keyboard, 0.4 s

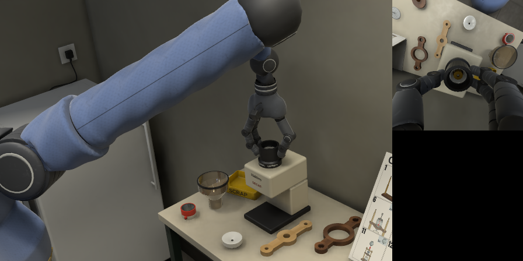R 119 770 1379, 0 100 0, -82 -1 58, 48, tips 0 -36 177, 15 35 178, -15 34 178. Camera 1008, -5 45 89, 99 12 0

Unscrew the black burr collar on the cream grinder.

> d1 q42 x15
